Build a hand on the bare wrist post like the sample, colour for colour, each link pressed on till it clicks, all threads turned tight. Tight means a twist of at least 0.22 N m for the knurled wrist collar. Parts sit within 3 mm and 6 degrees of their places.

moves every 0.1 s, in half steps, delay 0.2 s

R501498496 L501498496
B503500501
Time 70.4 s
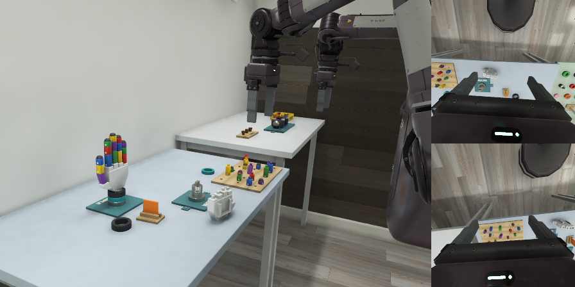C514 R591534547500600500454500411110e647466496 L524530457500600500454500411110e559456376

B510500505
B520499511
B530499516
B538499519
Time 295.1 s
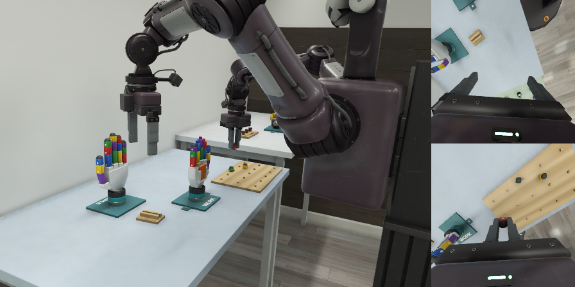C514 R515575563500600500586500551017e590492567 L455547440500600500554500416110e499474379

R455444428500548500500e453454446
R455446426500548500500e453462446
R456452424500548500500e453468446
R454456424500548502500e451474444
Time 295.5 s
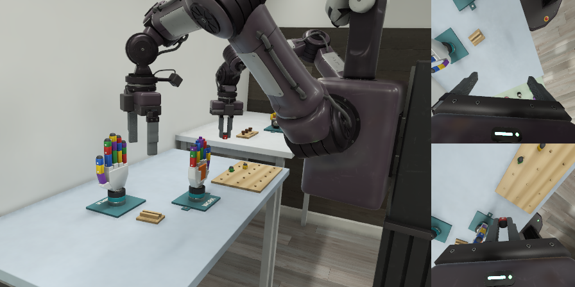C514 R505562547500600500599500517017e581481556 L455547440500600500554500416110e499474379

R452460423498546502500e450480439
R451466419498546500500e448484433
R451474419500546500500e449486429
R454490424500536502500e450498439
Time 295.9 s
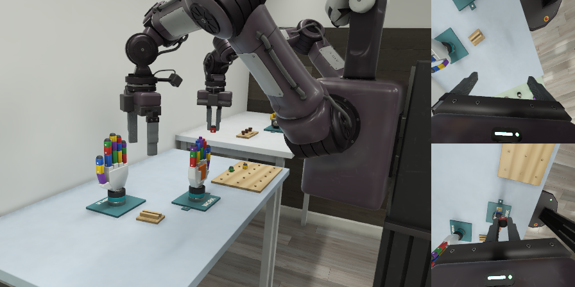C514 R494553530500600500598500481017e571474544 L455547440500600500554500416110e499474379

R460504433500522502500
R475518457500512500500
R488526479
R497518493
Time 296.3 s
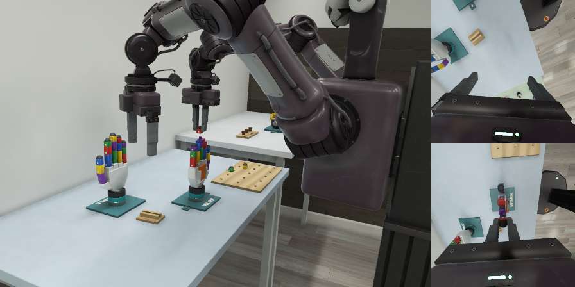C514 R484552514500600500591500459017e561473530 L455547440500600500554500416110e499474379

hold
hold
hold
hold
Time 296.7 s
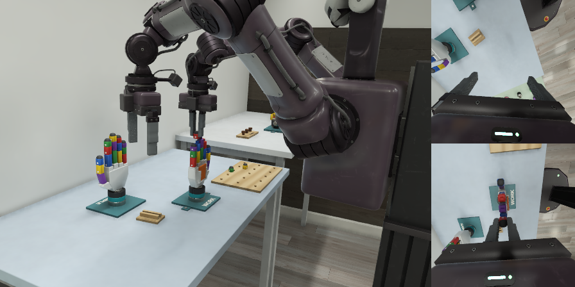C514 R483555513500600500591500458017e558475530 L455547440500600500554500416110e499474379

hold
R505500503
hold
hold
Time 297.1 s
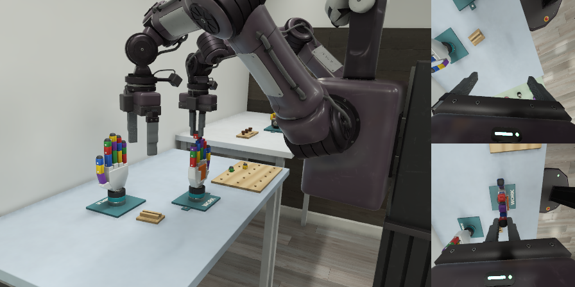C514 R483555512500600500591500458017e558475530 L455547440500600500554500416110e499474379

R504498501
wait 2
R504506499
R502514498
R502514498
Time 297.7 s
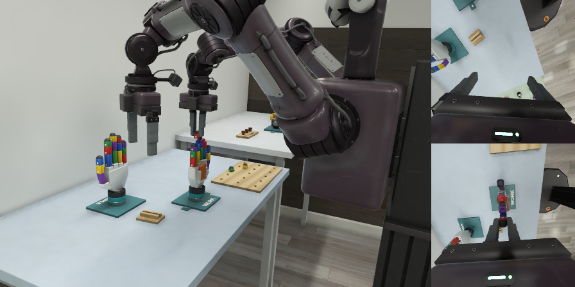C514 R483555513500600500591500458017e558475530 L455547440500600500554500416110e499474379

R502512500
R502510498
R502512498
hold
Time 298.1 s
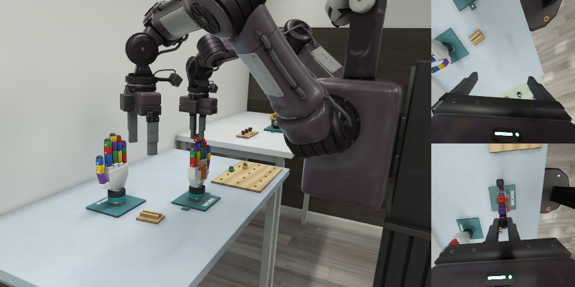C514 R483558513500600501591500458017e557476531 L455547440500600500554500416110e499474379

R502512500498498500500
hold
hold
R502504498
R502500498
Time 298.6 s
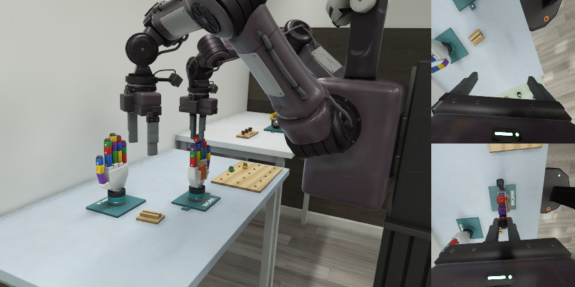C514 R483558513500600500591500458017e557477531 L455547440500600500554500416110e499474379

hold
R502502498
R502506498
R500510498
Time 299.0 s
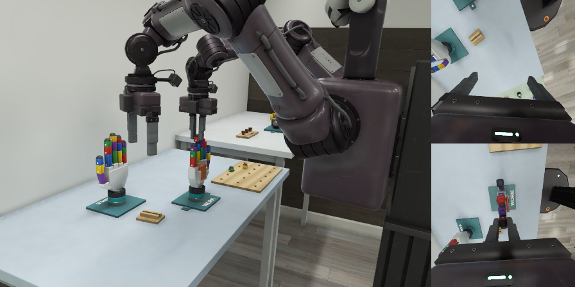C514 R483558513501600500591500458017e557477531 L455547440500600500554500416110e499474379

hold
hold
hold
R500506498
R500504498
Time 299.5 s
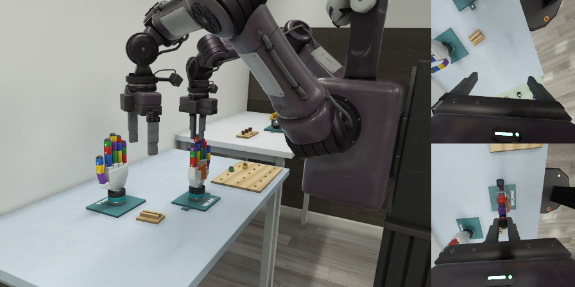C514 R483558513500600500591500458017e557477531 L455547440500600500554500416110e499474379

R500502500
hold
R502502500
hold
R504502501500500502500
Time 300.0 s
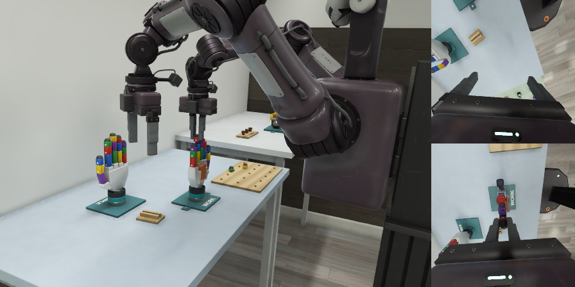C514 R483558513501600500591499458017e557477530 L455547440500600500554500416110e499474379

R504502499
hold
R503502497
R500502498
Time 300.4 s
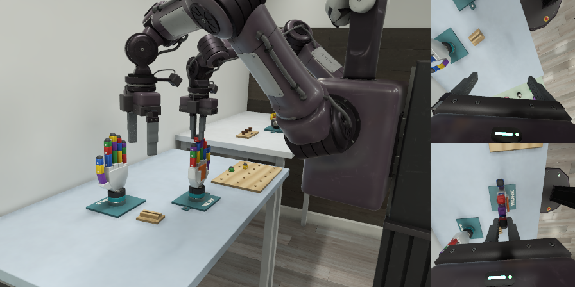C514 R483558513500600500591500458017e557477531 L455547440500600500554500416110e499474379

R500504498
R500506498
R502510498
hold
hold
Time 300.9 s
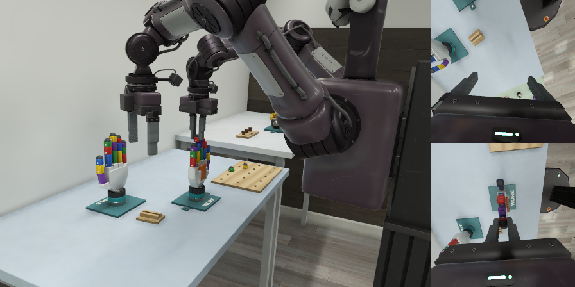C514 R483558513500600500591500458017e557477531 L455547440500600500554500416110e499474379

R500508498
R498504498
hold
R498502500
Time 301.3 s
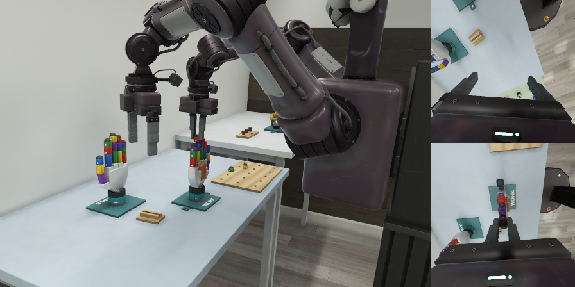C514 R483558513500600500591500458017e557477531 L455547440500600500554500416110e499474379

R500502502
hold
R502502502
R503502503
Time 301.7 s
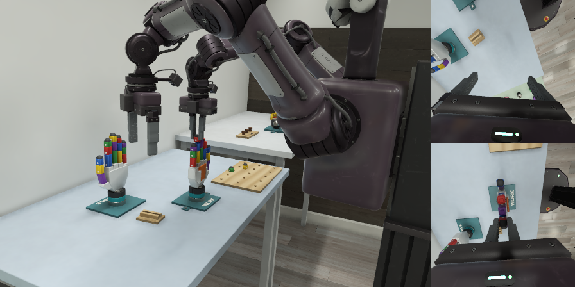C514 R483558513501600500591499458017e557477531 L455547440500600500554500416110e499474379

hold
R504502501
R504502499
R505502497
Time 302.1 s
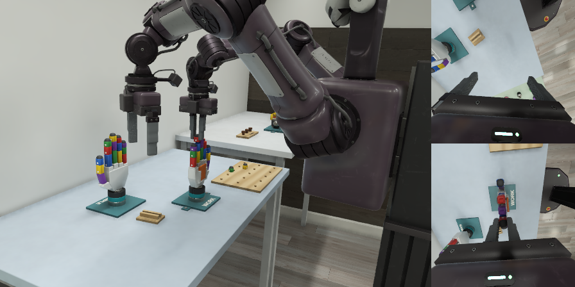C514 R483558513500600500591500458017e557477531 L455547440500600500554500416110e499474379

hold
R503502497
hold
R501502496
hold
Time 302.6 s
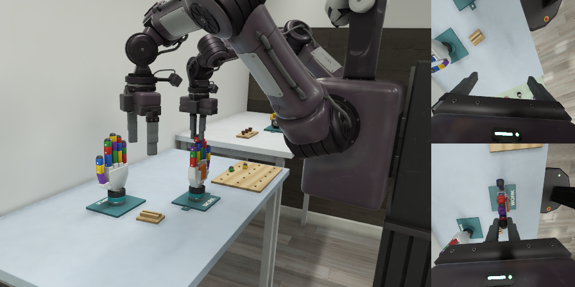C514 R483558513500600500591500458017e558477532 L455547440500600500554500416110e499474379

R498504498
R500506498
R502510500
hold
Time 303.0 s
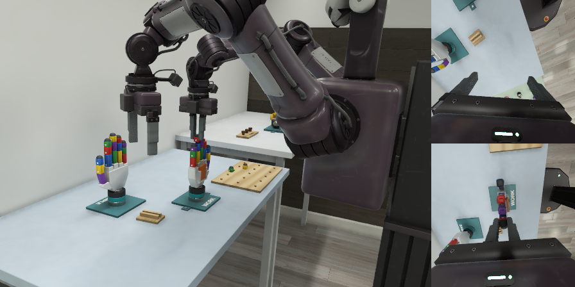C514 R483558513500600500591500458017e557477531 L455547440500600500554500416110e499474379

hold
hold
R500508498
R499504496
hold
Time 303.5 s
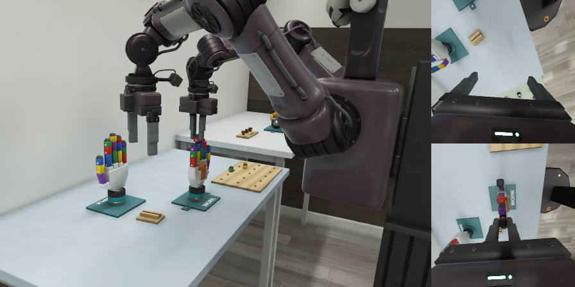C514 R483558513500600500591500458017e557477531 L455547440500600500554500416110e499474379

R498502498
R498502500
R498502502
hold
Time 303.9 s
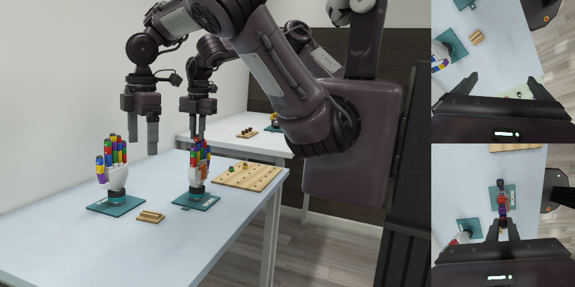C514 R483558513501600500591500458017e557477531 L455547440500600500554500416110e499474379

R499502504
R501502504
hold
R503502503
hold
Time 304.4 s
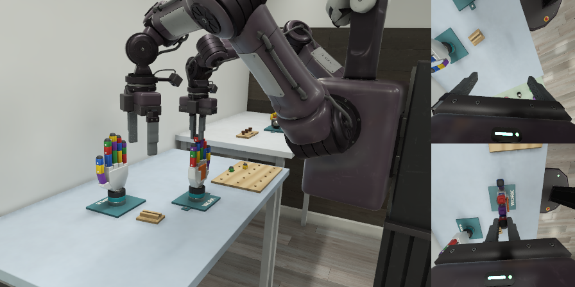C514 R483558513501600500591499458017e557477531 L455547440500600500554500416110e499474379

R506502501
hold
R506502499
R507502497
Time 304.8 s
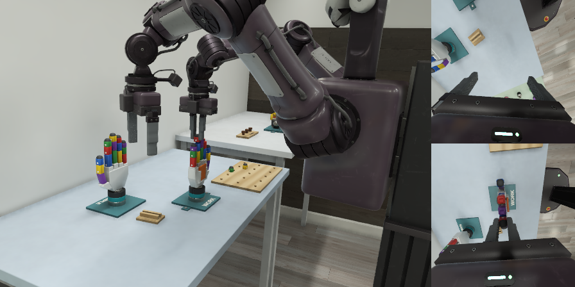C514 R483558513500600500591500458017e558477532 L455547440500600500554500416110e499474379

hold
R505502497
R503502495
hold
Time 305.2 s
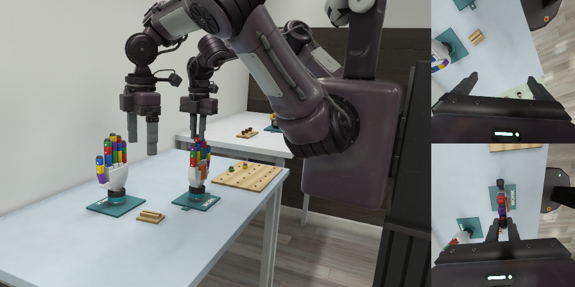C514 R483558513499600500591501458017e558477532 L455547440500600500554500416110e499474379

R501502494
hold
R499502496
R498504498
